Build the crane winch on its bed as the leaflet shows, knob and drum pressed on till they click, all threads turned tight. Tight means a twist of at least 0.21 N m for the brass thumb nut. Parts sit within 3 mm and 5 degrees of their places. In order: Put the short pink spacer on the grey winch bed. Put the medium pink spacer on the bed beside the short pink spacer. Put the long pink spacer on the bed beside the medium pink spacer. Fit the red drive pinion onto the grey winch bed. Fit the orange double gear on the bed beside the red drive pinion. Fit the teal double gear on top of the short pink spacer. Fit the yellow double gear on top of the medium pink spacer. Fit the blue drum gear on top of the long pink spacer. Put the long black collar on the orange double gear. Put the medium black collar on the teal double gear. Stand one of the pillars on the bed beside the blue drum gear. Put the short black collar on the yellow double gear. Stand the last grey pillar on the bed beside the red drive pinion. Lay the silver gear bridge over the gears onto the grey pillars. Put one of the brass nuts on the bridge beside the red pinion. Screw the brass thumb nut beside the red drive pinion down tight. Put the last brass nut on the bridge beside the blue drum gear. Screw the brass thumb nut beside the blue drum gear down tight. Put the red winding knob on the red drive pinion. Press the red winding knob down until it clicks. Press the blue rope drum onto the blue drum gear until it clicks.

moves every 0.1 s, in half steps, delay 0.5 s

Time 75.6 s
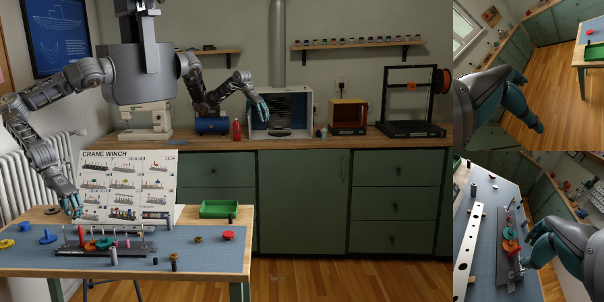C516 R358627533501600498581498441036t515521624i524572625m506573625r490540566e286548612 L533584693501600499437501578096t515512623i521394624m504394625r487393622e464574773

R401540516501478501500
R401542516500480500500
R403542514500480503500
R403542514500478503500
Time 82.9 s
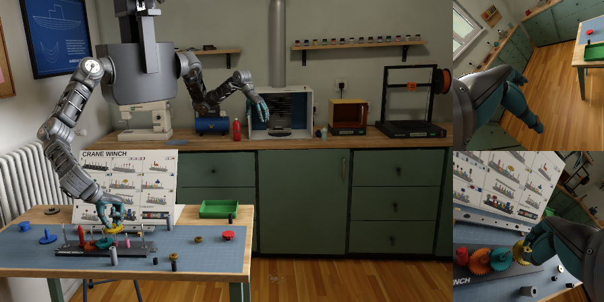C516 R400636527503600502558497581012t515534623i524560625m507562625r490543556e341568576 L533584694501600500437501578096t515512623i521394624m504394625r487393622e464574773

R500542500
R500532500
R500520500
R500508500
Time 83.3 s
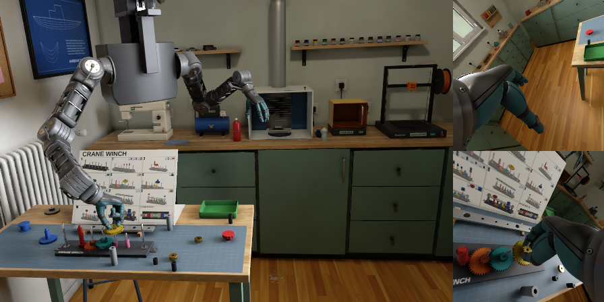C516 R400640527503600502558497581012t515534623i524560625m506561625r490543556e343569577 L533584694501600500437501578096t515512623i521394624m504394625r487393622e464574773

hold
hold
R500498500t501508498i499496499m500495498
R500496500t500503499i500499499m500498499
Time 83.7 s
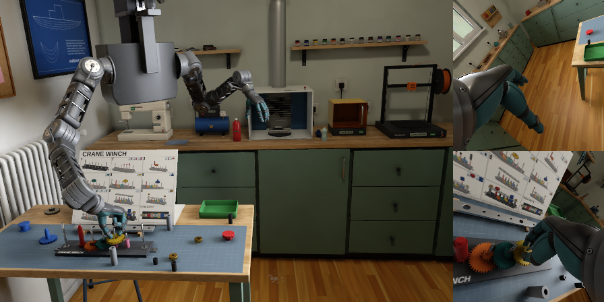C516 R400646527503600502558497581012t515533623i523560625m506561624r490543556e347570577 L533584694501600500437501578096t515512623i521394624m504394625r487393622e464574773

R500494500t500499500i500501500m500501500
R500490500t500497500i500503500m500503500
R500476500500504500500t500496500i500505500m500505500
R500456500500508500500t500490500i500510500m500510500r500498504
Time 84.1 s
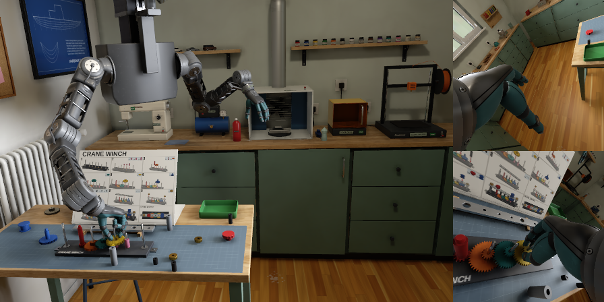C516 R400647527503600502558497581012t515533624i523560625m506561624r490543556e346570577 L533584694501600500437501578096t515512623i521394624m504394625r487393622e464574773

R491436502500512500500m500508501r500499505
R481426506500514500500r500499506
R450444516501514501500i500502501r500499506
R421468525501514501500e401476527
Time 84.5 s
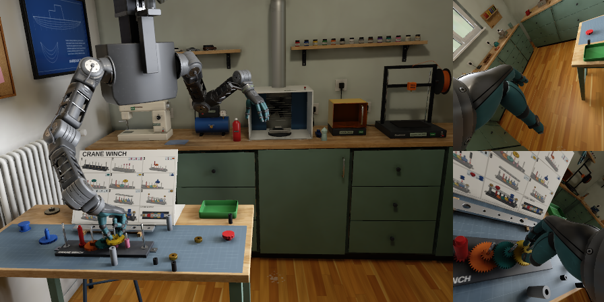C516 R400644527503600501559497581019t515530624i523563625m506564624r490543556e345570577 L533584694501600500437501578096t515512623i521394624m504394625r487393622e464574773

R405486532500516500500t500500501r500499503
R402492531500516500500
R403494533500514500500
R405494532500514500500
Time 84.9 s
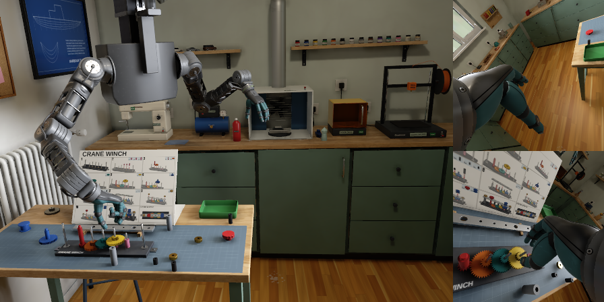C516 R395631529502600501566498575035t515522624i524572625m506572625r490541563e331568579 L533584693501600500437501578096t515512623i521394624m504394625r487393622e464574773

R406496530500514500500
R408498532501514501500
R408510532501514501500
R408524532501514501500
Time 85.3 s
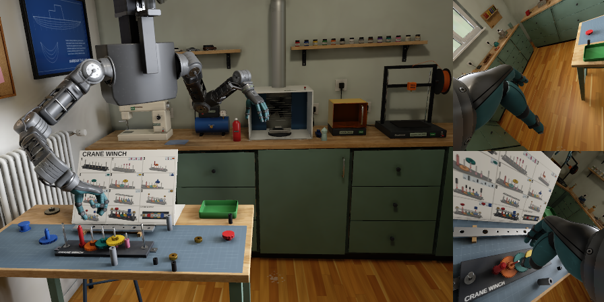C516 R374628536502600500575499567036t515521625i524572626m506572625r490540566e309560588 L533584694501600499437501578096t515512623i521394624m504394625r487393622e464574773

R412538531501514501500
R416548529501514501500
R428550524500516500500
R439544519500516500500
